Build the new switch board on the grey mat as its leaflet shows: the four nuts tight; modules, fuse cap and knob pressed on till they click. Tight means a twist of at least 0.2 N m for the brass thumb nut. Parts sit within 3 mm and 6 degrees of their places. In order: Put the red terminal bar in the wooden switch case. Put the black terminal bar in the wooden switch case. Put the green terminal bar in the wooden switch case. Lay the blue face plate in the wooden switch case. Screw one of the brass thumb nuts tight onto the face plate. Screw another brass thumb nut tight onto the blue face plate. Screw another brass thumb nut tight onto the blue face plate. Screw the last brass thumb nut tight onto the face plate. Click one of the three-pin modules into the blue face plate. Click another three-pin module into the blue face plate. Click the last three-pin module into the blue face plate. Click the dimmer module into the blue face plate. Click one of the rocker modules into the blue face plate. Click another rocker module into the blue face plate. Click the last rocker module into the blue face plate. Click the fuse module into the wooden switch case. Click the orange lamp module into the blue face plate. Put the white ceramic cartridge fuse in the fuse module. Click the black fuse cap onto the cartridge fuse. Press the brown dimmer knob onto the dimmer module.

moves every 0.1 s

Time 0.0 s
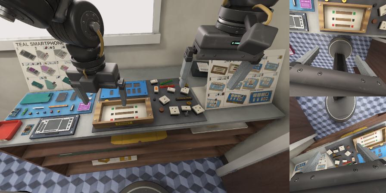C548 R538547304500600500400500504110e598481286 L468568307500600500600500496110e406496308

hold
R500498500 L500498500
R500494500e500494500 L500494500e500494500
R500489500e500488500 L500489500e500488500
R500483499e500482501 L500483500e500482501
R500478499e500479500 L500478499e500479500
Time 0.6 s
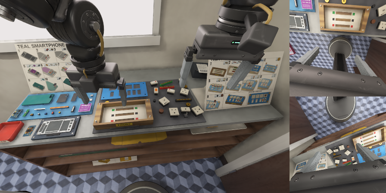C548 R538547304500600500400500504110e598481286 L468568307500600500600500496110e406496308

R500472500e499475498 L500472500e500475498
R500471500e499474497 L500471500e500474497
R500474500e499476499 L500474500e500475499
R500477500e500477500 L500477499e500477500
R500478500e500477500 L500478500e500478500
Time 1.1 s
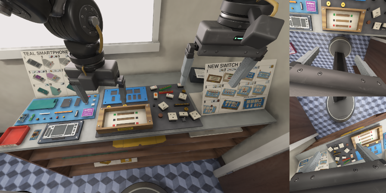C548 R538545304500600500400500504110e598480286 L468566307500600500600500496110e406495307

R500479500e500478500 L500478500e500478501
R500478500e500478500 L500478500e500478500
R500478500e500478501 L500479499e500478500
R500477500e500477500 L500478500e500477500
R500477500e500477500 L500477500e500477500
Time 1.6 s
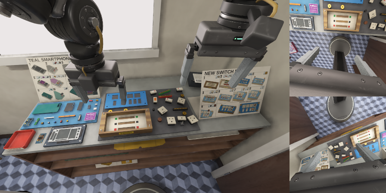C548 R538545304500600500400500504110e598480285 L468566307500600500600500496110e406495307

R500476500e500477500 L500476500e500477500
R500477500e500478500 L500477500e500478500
R500478499e500478500 L500478500e500478500
R500479499e500478500 L500479500e500478500
R500479500e500478501 L500478500e500478501
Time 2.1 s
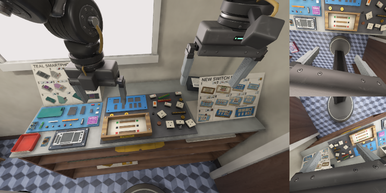C548 R538545304500600500400500504110e598480285 L468566307500600500600500496110e406495307

R500477500e500477500 L500477500e500477500
R500477500e500477500 L500477500e500477500
R500478500e500478501 L500479499e500478501
R500483500e501480504 L500483499e500481503
R500489500e501486503 L500489500e500486503
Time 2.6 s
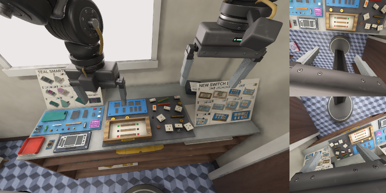C548 R538546304500600500400500504110e598481286 L468567307500600500600500496110e406496308

hold
hold
L500499500
hold
hold
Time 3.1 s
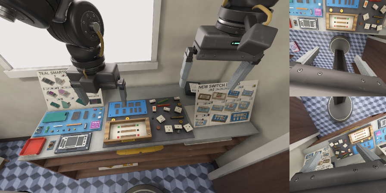C548 R538547304500600500400500504110e598481286 L468568307500600500600500496110e406496308

hold
B500500503
B502500514
B504500529
L498500500 B506500544
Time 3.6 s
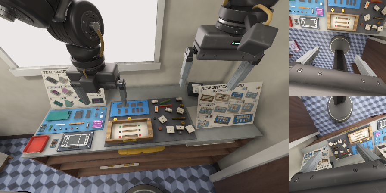C548 R538547304499600500400499504110e598481287 L468567307500600500600500496110e405496308

R496500501 B508500557
B509501566
R497499501 B510501572
B510501576
L499499499 B510501575
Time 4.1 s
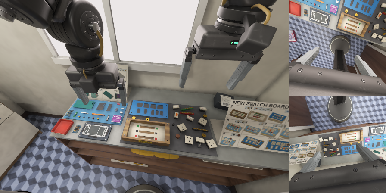C548 R538547304500600500400500504110e598481286 L468568307500600500600500496110e406496308

B510501572
B509501565
L500500500 B507500553
R501500499 B506500541
B504500527
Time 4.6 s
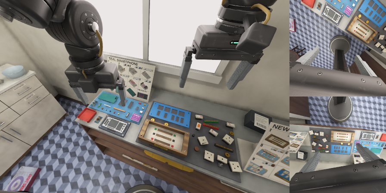C548 R538547304500600500400500504110e598481286 L468568307500600500600500496110e406496307

R503500498 L503499499 B502500513
hold
hold
hold
L500500500
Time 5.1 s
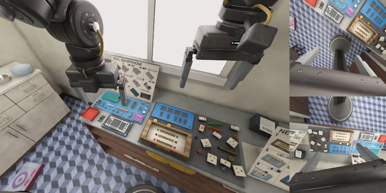C548 R538547304500600500400500504110e598481286 L468567307500600500600500496110e406496308

hold
hold
hold
hold
R501500500500505500500e500497495 L496500501500498500500
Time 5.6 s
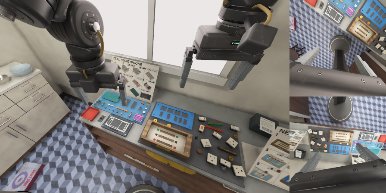C548 R538547304500600500400500504110e598481286 L468568307500600500600500496110e406496308

R502502501500512500500e501494491 L489500502500495500500e489496492
R506511503500522500500e506493488 L478500505500489500500e478491483
R513521506500530500500e510495487 L469499507500485500500e470487475
R524537511500537500500e517503493 L459499509500480500500e463487468
R533548517500542500500e524517505 L454500510500477500500e462487463
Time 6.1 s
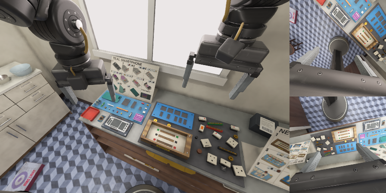C548 R543555307500600500409500542110e602479282 L457568310500600500599500515110e395492299

R538557520500545500500e529530517 L456500510500478500500e466489464
R540560521501547500500e530538520 L463500510500481500500e475491469
R540561521501547500500e530541519 L474499507500486500500e484493478
R540561520501548500500e529543517 L483499504500491501500e491495486
R540560519500547500500e527543515 L492499501e497497494
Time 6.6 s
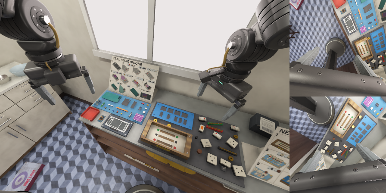C548 R562584317500600499466500594110e616497291 L440568313501600500590500543110e384488285

R541560520500548500500e526545512
R541560521501547499500e524545510
R540561521501547499500e523549508 L501500500500500500500
R539561520501547499500e521550506 L500500500
R539561520501548500500e519549503
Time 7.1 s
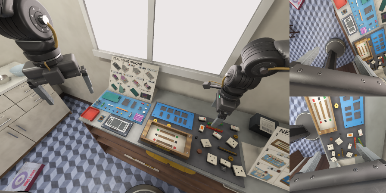C548 R581614327500600499545501589110e627520296 L439567313500600500590500544110e383488285

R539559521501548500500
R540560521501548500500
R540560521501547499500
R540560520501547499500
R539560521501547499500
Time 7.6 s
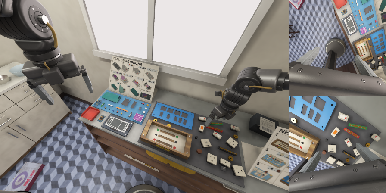C548 R600643337500600499596500529110e632542297 L439567313500600500590500544110e383488285

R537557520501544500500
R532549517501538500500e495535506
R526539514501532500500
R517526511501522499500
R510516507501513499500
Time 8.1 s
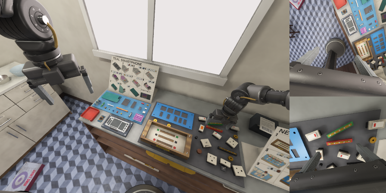C548 R615666344500600499595500469110e630559299 L439568313500600500590500544110e383488285

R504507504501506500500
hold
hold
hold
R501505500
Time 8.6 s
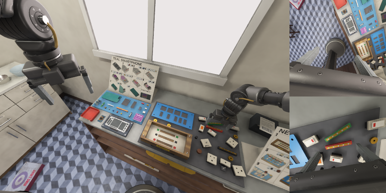C548 R616668345500600500593500464110e630560299 L439568313500600500590500544110e383488285

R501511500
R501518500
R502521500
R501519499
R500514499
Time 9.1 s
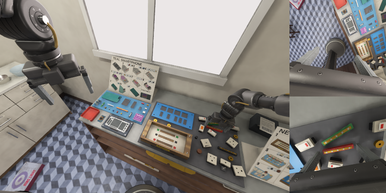C548 R617675345500600500593500464110e628566300 L439568313500600500590500544110e383488285

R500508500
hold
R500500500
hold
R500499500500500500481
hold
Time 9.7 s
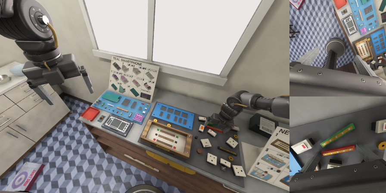C548 R616678345500600500593500464110e627567300 L439568313500600500590500544110e383488285

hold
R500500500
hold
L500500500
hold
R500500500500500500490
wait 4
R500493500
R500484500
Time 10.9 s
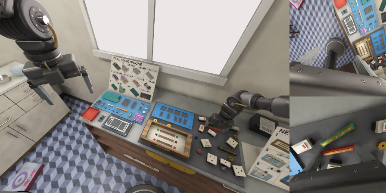C548 R616677345500600500593500464099e627567300 L439568313500600500590500544110e383488285

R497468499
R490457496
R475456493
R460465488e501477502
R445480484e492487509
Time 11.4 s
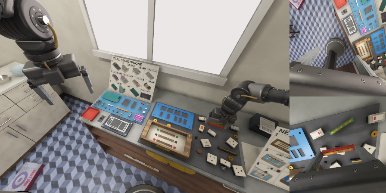C548 R610661343500600500593500464099e631556298 L439568313500600500590500544110e383488285

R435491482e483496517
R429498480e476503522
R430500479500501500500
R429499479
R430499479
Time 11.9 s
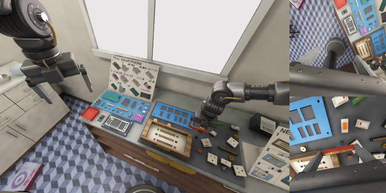C548 R579656333500600500593500463099e620555307 L439566313500600500590500544110e383487284

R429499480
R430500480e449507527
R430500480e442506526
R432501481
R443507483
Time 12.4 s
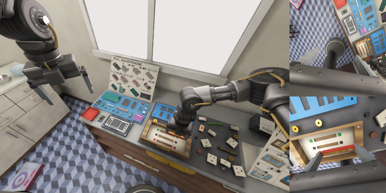C548 R541658322500600500593500463099e594560320 L439568313500600500590500544110e383488285

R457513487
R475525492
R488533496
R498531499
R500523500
